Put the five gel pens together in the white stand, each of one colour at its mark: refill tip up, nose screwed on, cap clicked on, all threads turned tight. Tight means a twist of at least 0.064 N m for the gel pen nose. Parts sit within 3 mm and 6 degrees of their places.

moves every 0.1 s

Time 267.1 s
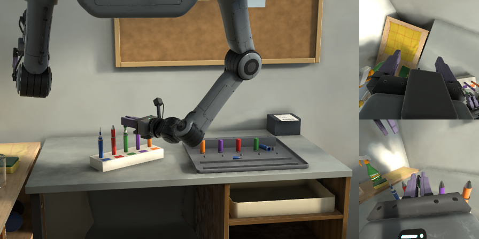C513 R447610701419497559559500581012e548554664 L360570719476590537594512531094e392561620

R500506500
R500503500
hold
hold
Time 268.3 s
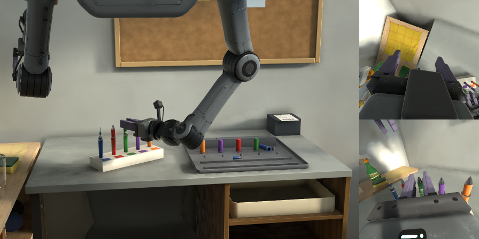C513 R447613701419497559559500581022e546555662 L360570719476590537594512531094e392561620

hold
R506496496
R512492491
R515489490
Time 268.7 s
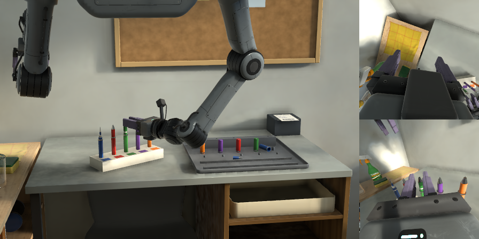C513 R450610698419497559559500581022e550554663 L360570719476590537594512531094e392561620

R513487490499499499500
R507489493497495496500
R501493497495491492500e521478528
R497495498493485487500
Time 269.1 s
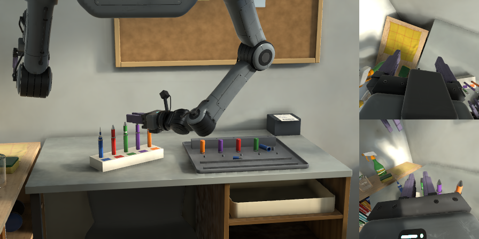C513 R453606696416505553553500585022e559547670 L360570719476590537594512531094e392561620

R496496497491480482500
R497497497491478479500
R496498497492477479500
R495500497494476478500e504457537
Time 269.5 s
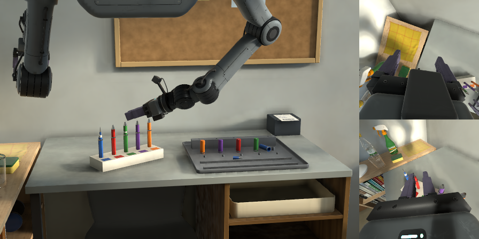C513 R451605694410539519521500598022e567528689 L360570719476590537594512531094e392561620

R495500498496475477500e494459536
R496501499499475477500
R496502501501475477500
R497503501503474476500
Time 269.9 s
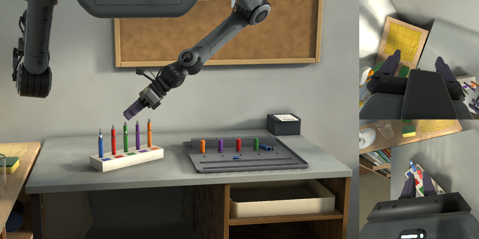C513 R449606694427568488483499599022e560512704 L360570719476590537594512531094e392561620

R498503502505474476500
R498503504507473477500e444470526
R498504505509472478500e440476519
R497504506512471480500e436477513
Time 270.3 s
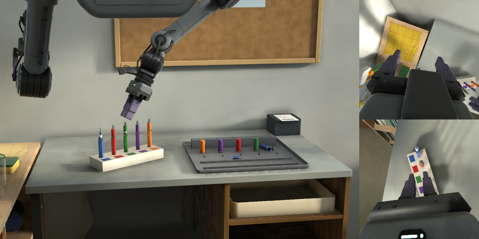C513 R449607696461589476445499583022e538499715 L360570719476590537594512531094e392561620

R497504506514470481500
R497505507516469483500
R497506507517468485500
R498507506516469489500e450493491
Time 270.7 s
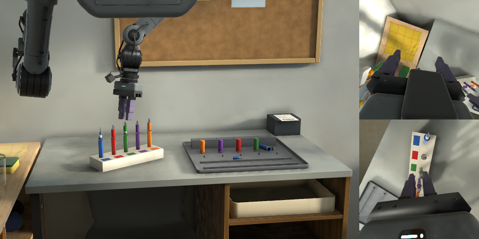C513 R448609699493599488413499549022e510490716 L360570719476590537594513531094e392561620

R499509505514472493500e466502491
R500516503510478496500e478509492
R499520501506485498500e487516493
R499518500502492499500e497518495
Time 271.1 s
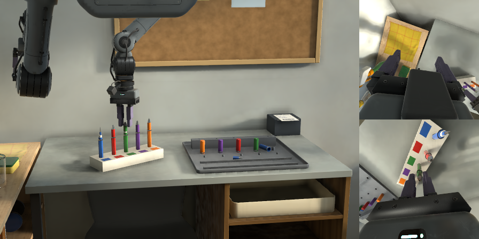C513 R448616700500600500402500521022e500493713 L360570719476590537594512531094e392561620

R500513500e501515497
R500507501e503508499
R500502500
hold
hold
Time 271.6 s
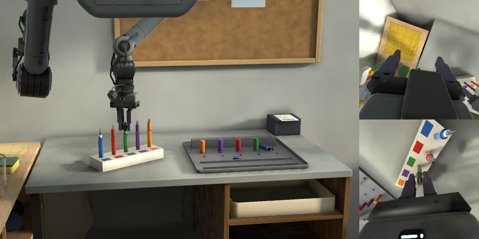C513 R448619700500600500402500520022e500497712 L360570719476590537594512531094e392561620

hold
R499499500
R499499501500500500478
hold
hold
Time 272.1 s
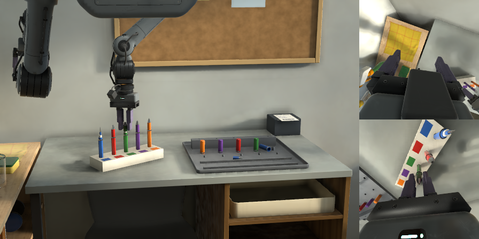C513 R448619700500600500402500521019e500497712 L360570719476590537594512531094e392561620

hold
hold
hold
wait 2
R500500500500522500504
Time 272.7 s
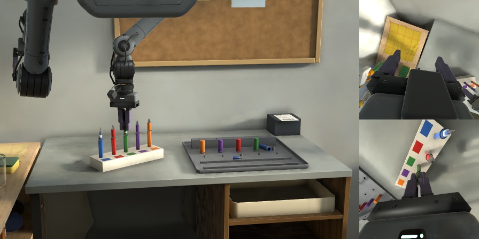C513 R448619700500600500402500521013e500497712 L360570719476590537594512531094e392561620

R500500500500545500500
R500500500500552500500
R499500500500552500500
R499500500500552500500
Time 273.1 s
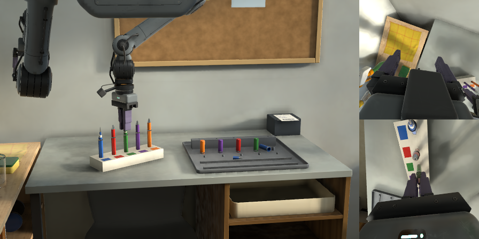C513 R448619700500600500433500574013e506505711 L360570719476590537594512531094e392561620

R500500500500552500500
R500501500500552500500
R500501500500552500500
R500501500500552500500
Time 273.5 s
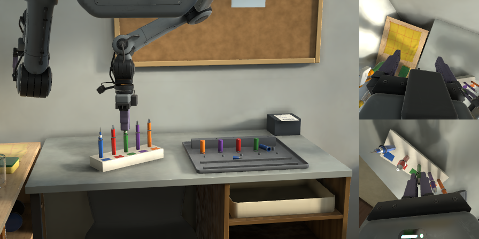C513 R448619700500600500506500600013e511513709 L360570719476590537594512531094e392561620

R500501500500552500500
R500500500500552500500
R500500500500552500500
R499501500500553500500
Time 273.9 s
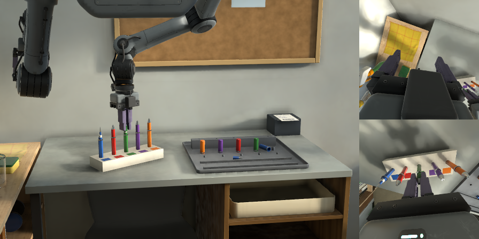C513 R448619700500600500582500558013e515520706 L360570719476590537594512531094e392561620

R499501500500552500500
R500501500500552500500
R500500500500553500500e504511493
R500500500500552500500e502504497
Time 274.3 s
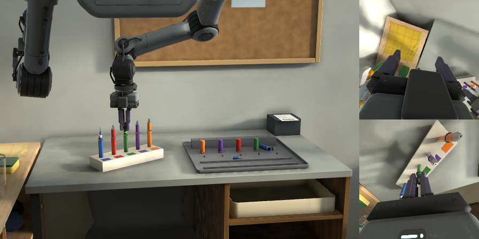C513 R448619700500600500598500482013e517527702 L360570719476590537594512531094e392561620

R499500500500552500500e500500500
R499500500500552500500e500501499
R499500500500552500500e500500500
R500500500500552500500e501501499
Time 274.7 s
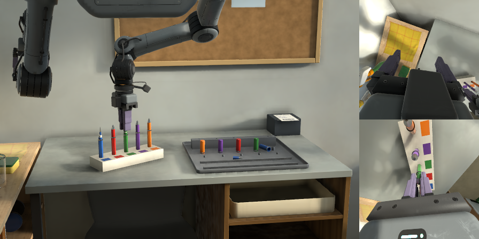C513 R448619700500600500556500417013e517527702 L360570719476590537594512531094e392561620

R500500500500553501500e501501500
R499500500500553501500e501499501
R499500500500552500500e501501499
R499500500500552500500e500500499
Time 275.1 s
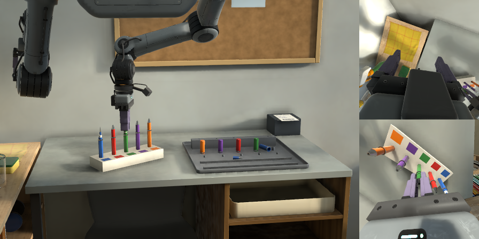C513 R448619700500600500480500402013e517527702 L360570719476590537594512531094e392561620

R499500500500553501500e502501499
R500500500500552501500e502501500
R500500500500550501500
R499500500500540500500
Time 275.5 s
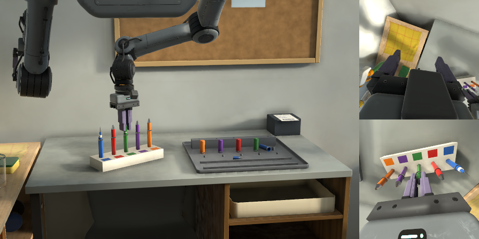C513 R448619700500600500422500437013e518529701 L360570719476590537594512531094e392561620

R499500500500528500510
R500500500500515500507
hold
hold
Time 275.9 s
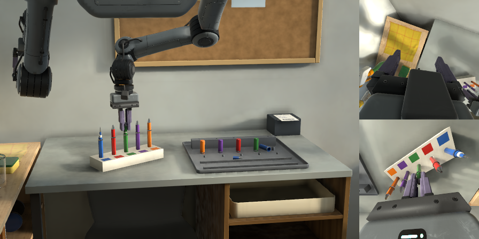C513 R448619700500600500405500469013e518531699 L360570719476590537594512531094e392561620

hold
hold
hold
hold
R500500500500479500500e499492506
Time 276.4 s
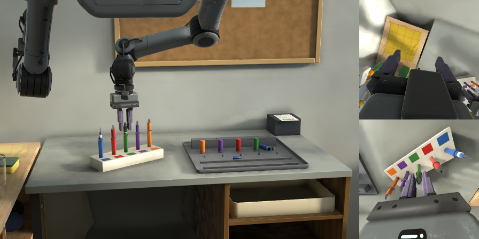C513 R448619700500600500405500468020e518531699 L360570719476590537594512531094e392561620

R500500500500457500500
R499500501500450500500
R500500500500450500500
R500500500500449500500e495484510
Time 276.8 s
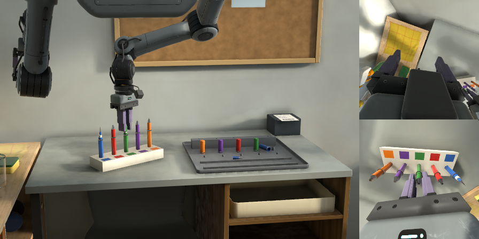C513 R448619700500600500447500415020e517525703 L360570719476590537594512531094e392561620

R500500500500449500500
R500500500500450500500
R500500500500450500500
R500499500500450500500e491482509
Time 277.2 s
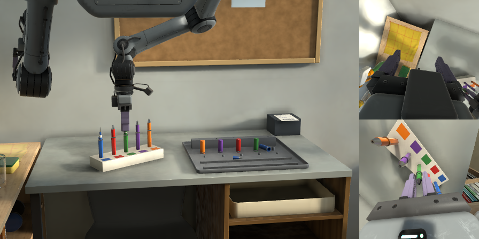C513 R448619700500600500522500402020e514519707 L360570719476590537594512531094e392561620

R500499500500449500500
R500500500500450500500
R500500500500450500500
R500500500500450500500e487482505
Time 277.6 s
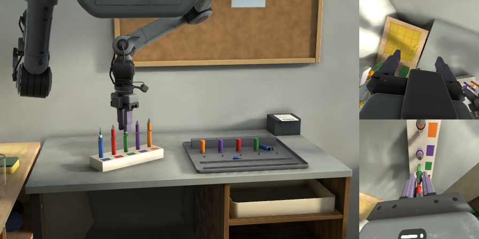C513 R448619700500600500583500445020e510511710 L360570719476590537594512531094e392561620

R500500500500449500500
R500499500500449500500
R501500500500450500500
R500500500500450500500e493491501
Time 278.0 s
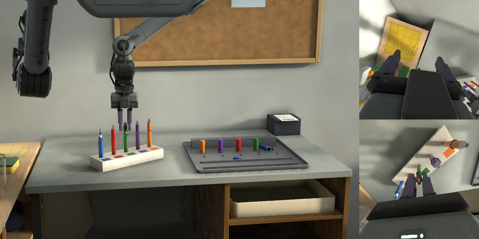C513 R448619700500600500598500518020e505503712 L360570719476590537594512531094e392561620

R500500500500450500500e499499500
R500500500500450500500e502501500
R500500500500450500500e501500500
R500500500500450500500e500499500
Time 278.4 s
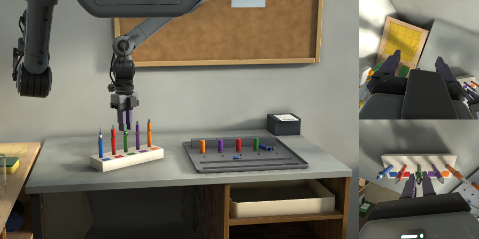C513 R448619700500600500558500581020e504503712 L360570719476590537594512531094e392561620

R500500500500449500500e501501500
R500500500500449500500e500497501
R500500500500451500500e500496501
R500499500500462500500e500499500
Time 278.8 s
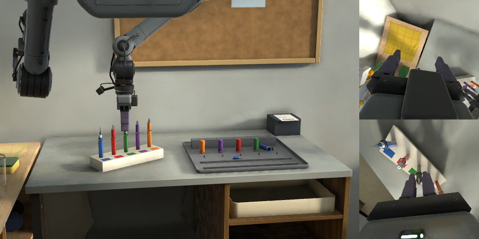C513 R448619700500600500486500599020e504502712 L360570719476590537594512531094e392561620

R500500500500474500500e504502500
R500501500500486500500
hold
hold
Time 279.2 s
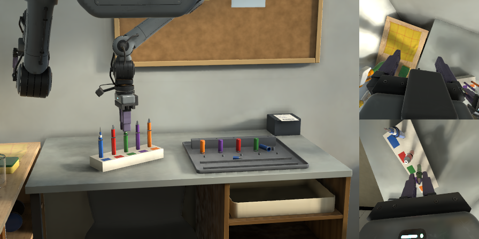C513 R448619700500600500462500592020e504503712 L360570719476590537594512531094e392561620

R500499500500500500480
hold
R500500500
hold
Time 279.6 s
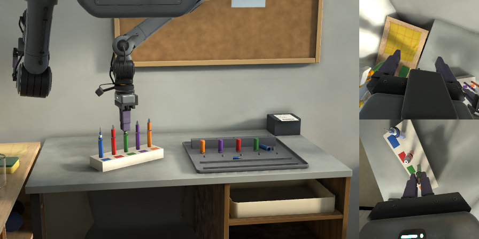C513 R448619700500600500462500592013e504503712 L360570719476590537594512531094e392561620

hold
hold
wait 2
R500501500500522500504
R500501500500543500500
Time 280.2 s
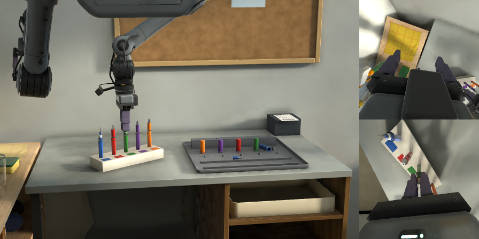C513 R448619700500600500483500599013e505504711 L360570719476590537594512531094e392561620

R500501500500550500500
R500501500500551500500
R500501500500552500500
R500501500500552500500
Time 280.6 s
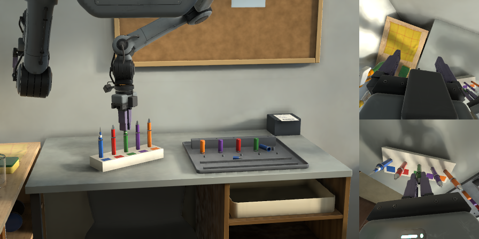C513 R448619700500600500557500582013e511512710 L360570719476590537594512531094e392561620

R500501500500551500500
R500501500500551500500
R500501500500551500500
R500501500500551500500
